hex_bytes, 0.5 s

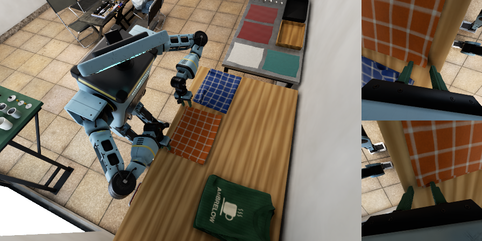R -145 1024 415, 22 97 -9, 90 -24 -36, 43. L -11 1024 725, 22 97 -9, -90 24 37, 43. Base. Camera 1852, -5 86 51, 100 5 0

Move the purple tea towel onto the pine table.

7FB7726CA9E58008008BC80589B6C460F7FB7FF8BA800800800
